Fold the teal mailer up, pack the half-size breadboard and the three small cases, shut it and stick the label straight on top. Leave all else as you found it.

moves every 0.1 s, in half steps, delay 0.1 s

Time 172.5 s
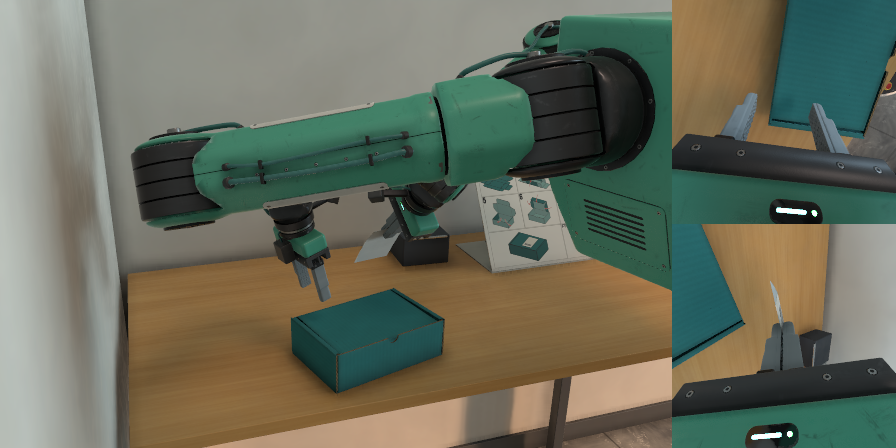C521 R523616534465570563467428561000e602535558 L490637518522597513553499415060e457556424

R470528415504492501500e451548452
R481550438502494502500e476586469
R492538469e494572487
R501516490e499534494
Re500508498
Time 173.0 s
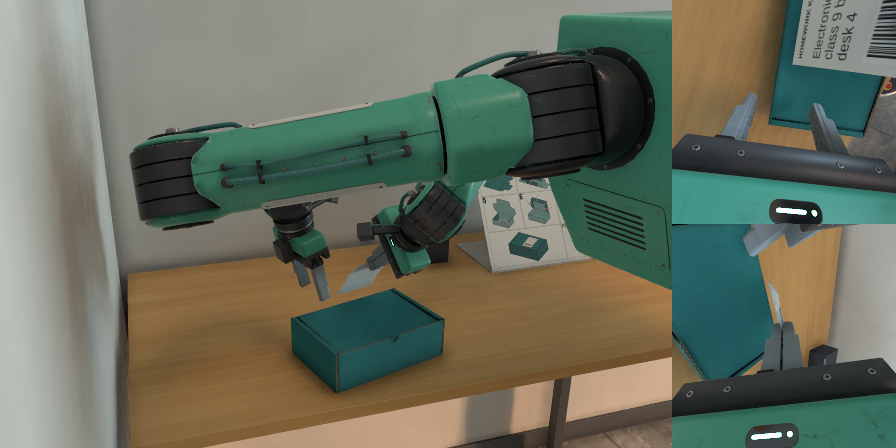C521 R516623515461567563464426557000e591549548 L490637518522597513553499415060e457556424

hold
hold
L502498500
R502496502
R504496501
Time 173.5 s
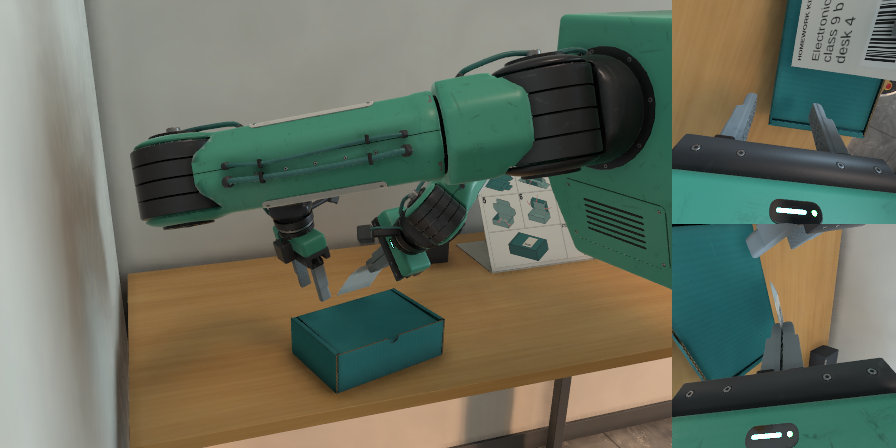C521 R516623515460567563464426557000e591550548 L490637518522597513553499415060e457556424

hold
hold
hold
R508520497
R513542494e506544497
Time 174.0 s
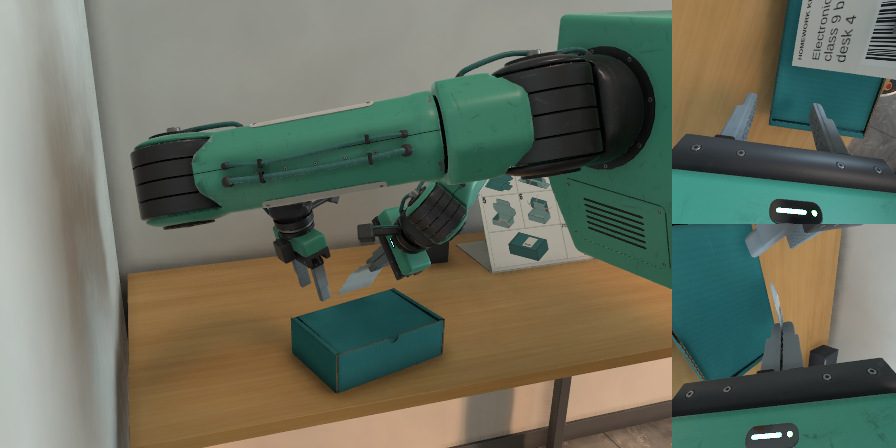C521 R516623515460567563464426557000e592550548 L490637519522597513553499415060e457556424

R511542494e510552499
R508530497e510544499
R509526491e503532494
R515530480e498532488 L508498501500500502460
R517532475e502542488 L536500509495500509460
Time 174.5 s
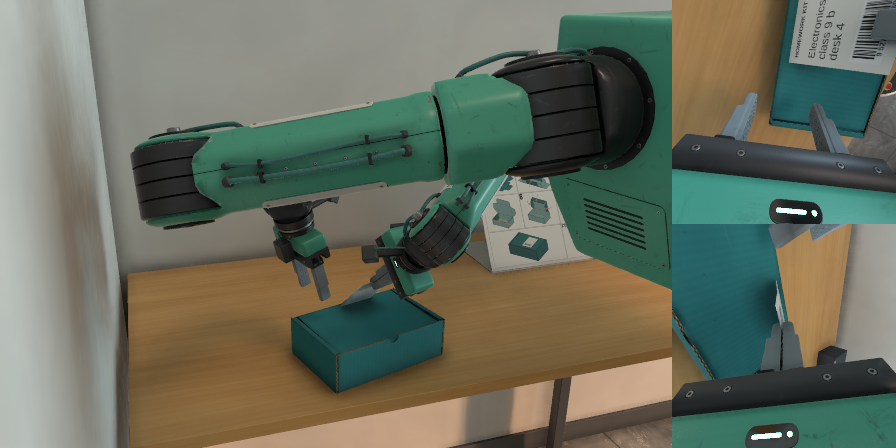C521 R518632514460567563464426557000e593560547 L490637519522597513553499415060e457556424

R515536478e511556488 L567504519490500515460
R514536486e511550488 L584506525489500520481
R511532492 L582510525487500522500
R505518495 L567528519487500522500
L548544512489500520500
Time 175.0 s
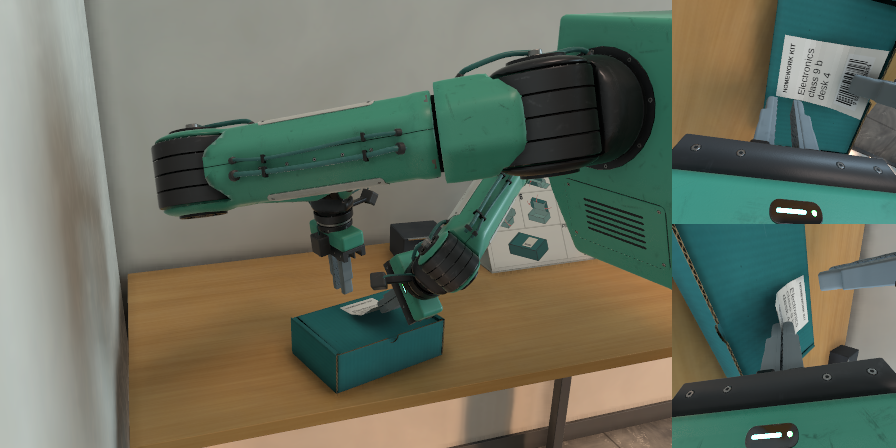C521 R521641510460567563465426557000e595570544 L505639523510599506553500415016e460558440

L525534505494500513500
hold
hold
L504498497
hold
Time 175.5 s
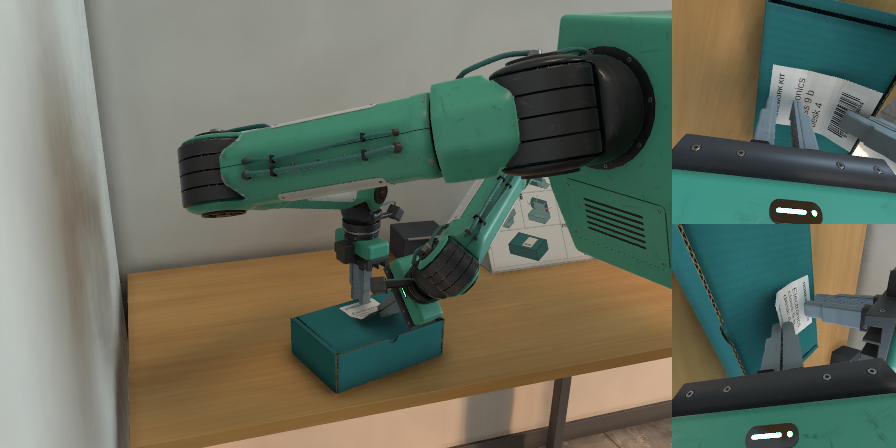C521 R521642509460567563464426557000e595571544 L511645525500600500553500415016e463562450

hold
hold
L504500499
hold
hold
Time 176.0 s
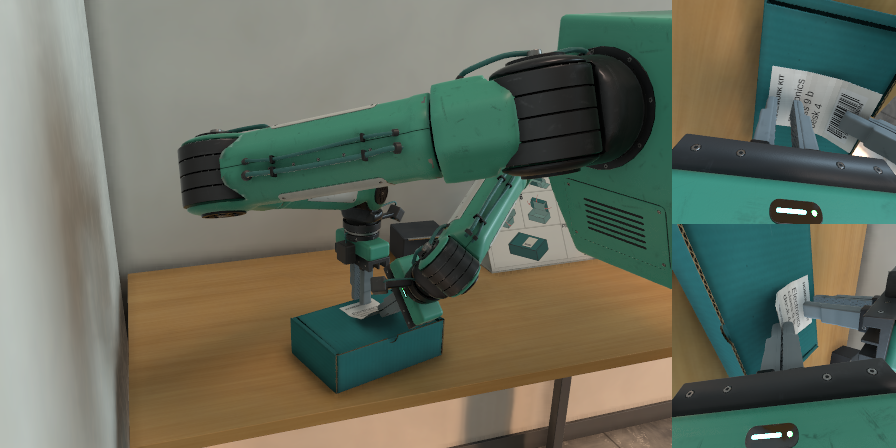C521 R521642509460567562464426557000e595571544 L512645525500600500553500415016e463562450

hold
L502516500
R502498500502500500518 L502530500
L502526500
R504498497500500500500
hold
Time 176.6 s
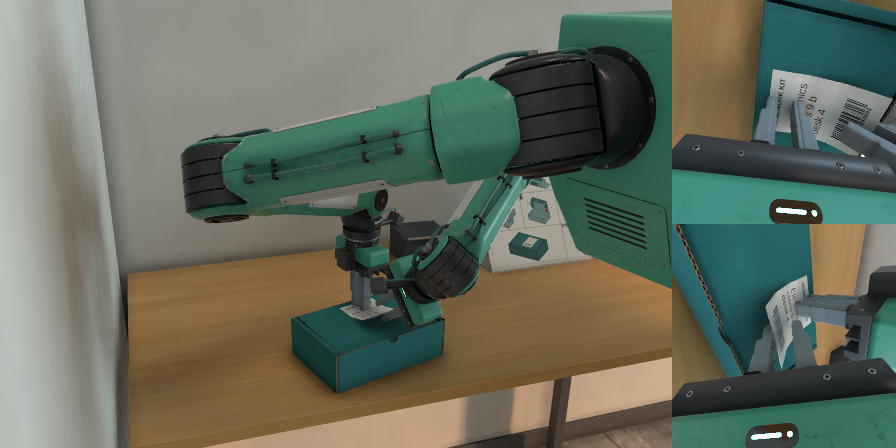C521 R521642509460567563464425556018e595571544 L512649525500600500553500415016e464564451

R504500497
R515496476
R532488455
R545476458
R552464479 L504506497
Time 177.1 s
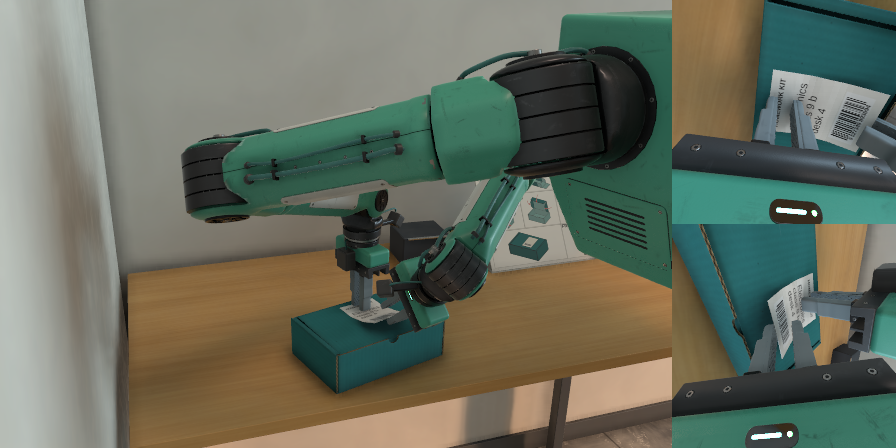C521 R524641504460567563464426557018e594572543 L512649525500600501553501415016e464564451

R559460506e518478532 L504492497
R564462524e528474543 L509474491e495484497
R565464532e537474547 L527464462e490480483
R562466528e538476543 L545468431e486486470
R540478515 L548494423
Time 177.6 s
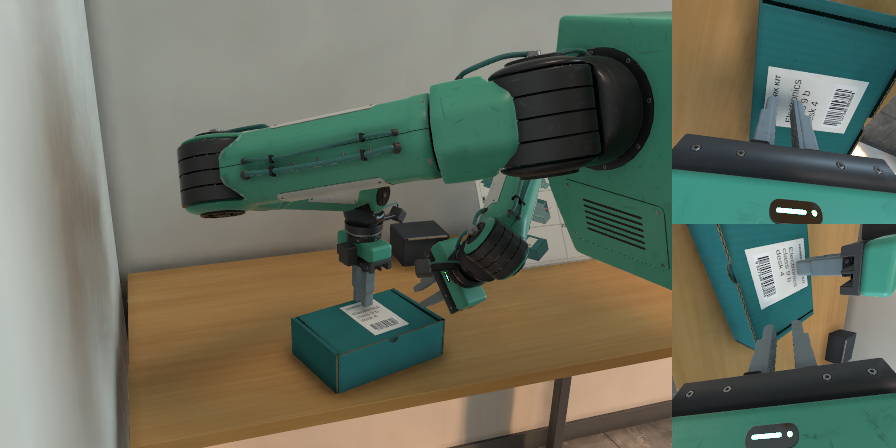C521 R539632506460567563464426557018e600568551 L514645523500600500553500415016e463561449

L538516438
R502498502 L521534465
R500500502 L509536489
L504524499
hold
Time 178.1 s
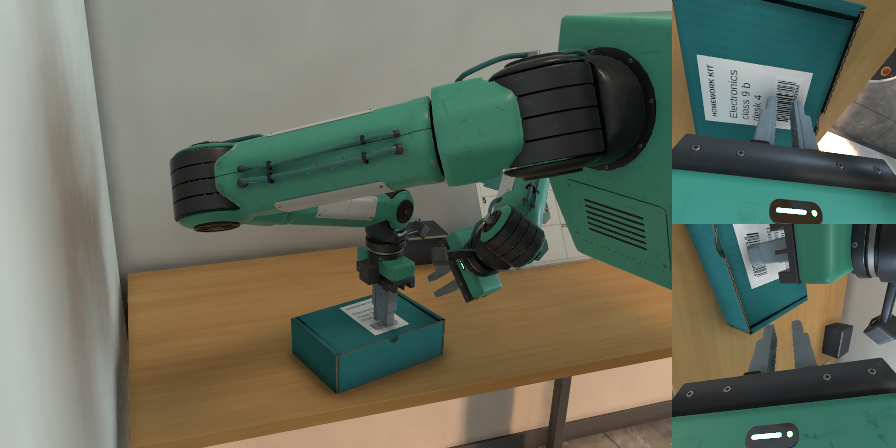C521 R544630508460567563464426557018e603566554 L521649510500600500553500415016e462564444

hold
hold
hold
hold
R519478509500500500540 L499464496498500498540
R535460521500500500540 L490424489498500500540
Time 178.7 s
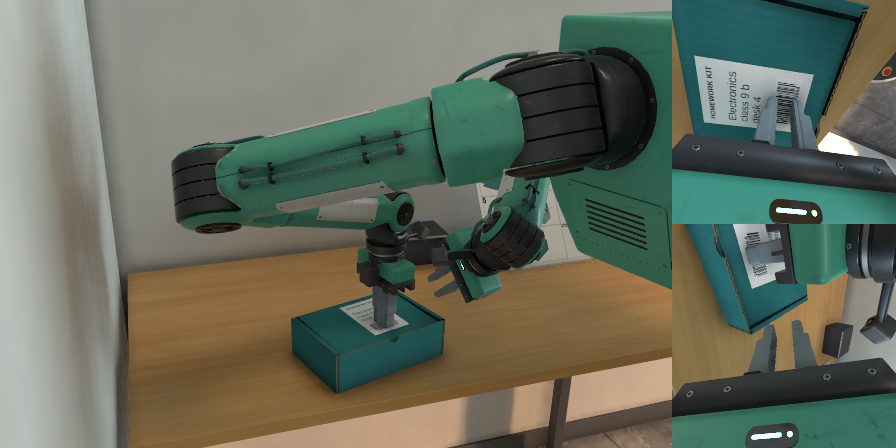C521 R544630508460567563464426557018e603566554 L521649510500600501553501415016e462564444

R544450526500500500538 L470414470500500500536
R541452523 L448434445e474450417
R526468511 L432452431e475452394
R510488503 L427460427e485460391
L426464429e493464390
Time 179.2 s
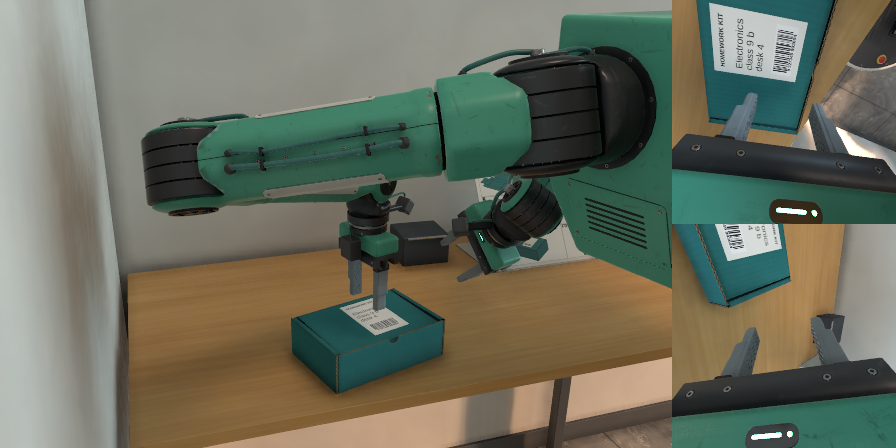C521 R552620513460567563464426557059e610559561 L511633500500600500553500415060e457553428

L433466435
L460478459
L488490484
hold
hold
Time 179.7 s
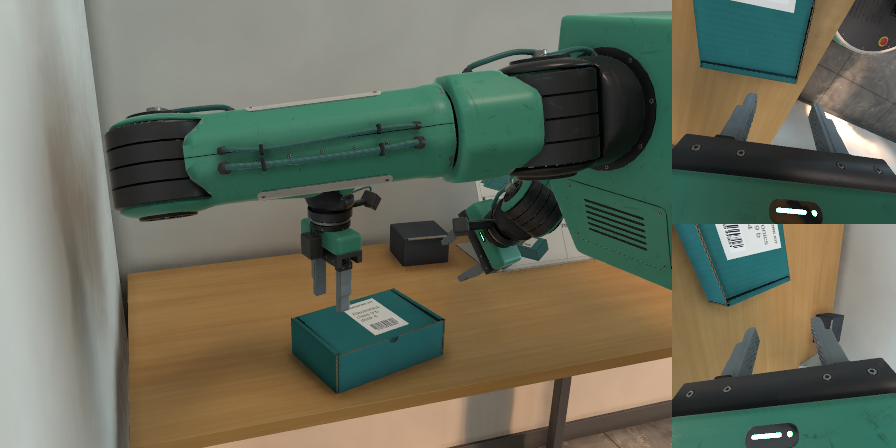C521 R552620513461567563464426556059e610559561 L497626487500600500553500415060e457547407

hold
hold
hold
hold
hold
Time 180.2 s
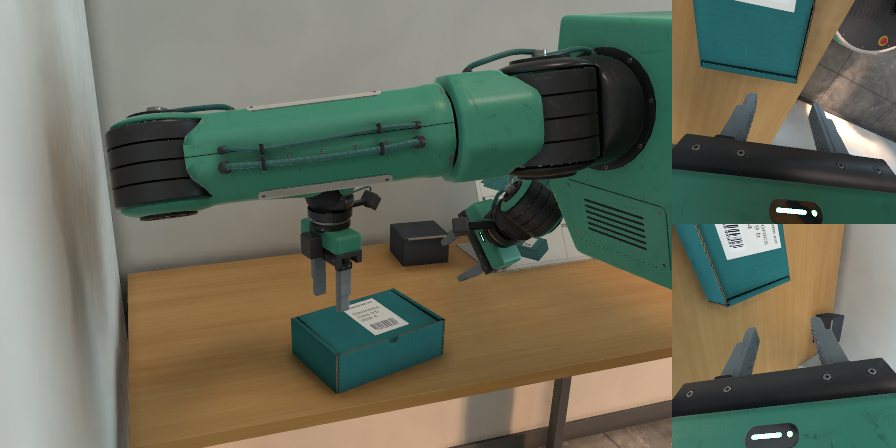C521 R552620513461567563464426556059e610559561 L497626487500600500553500415060e457547407

hold
hold
hold
hold
hold
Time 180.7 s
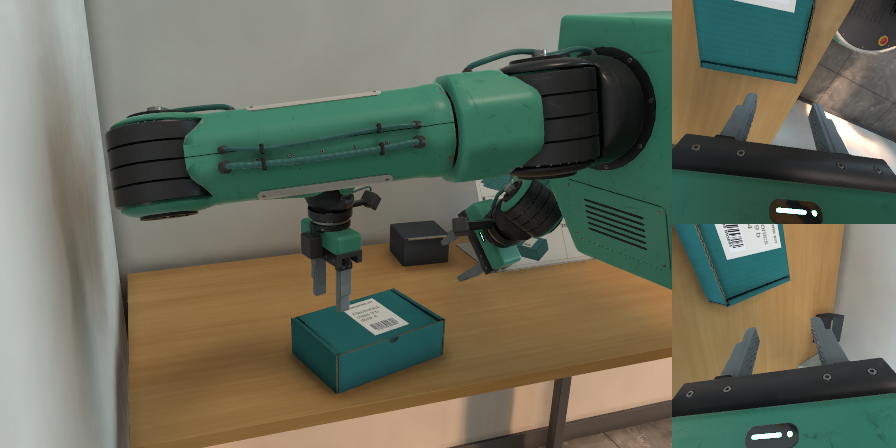C521 R552620513461567563464426557059e610559561 L497627487500600500553500415060e457547407

hold
hold
hold
hold
hold
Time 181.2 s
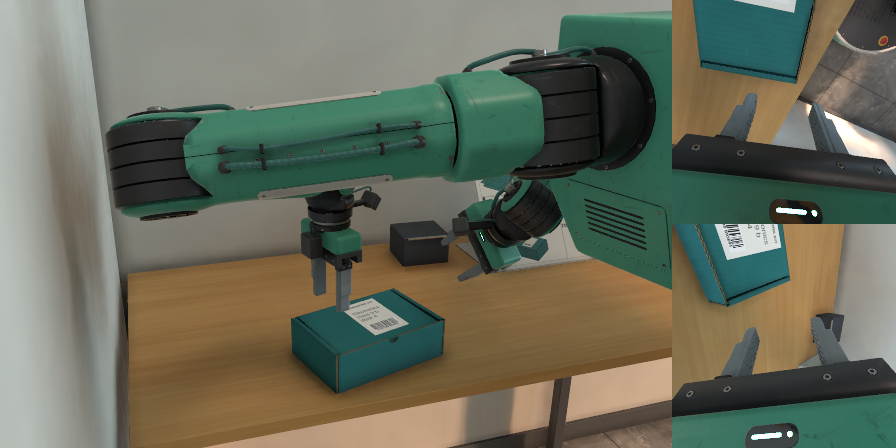C521 R552620513461567563464426556059e610559561 L497627487500600500553500415060e457547407

done
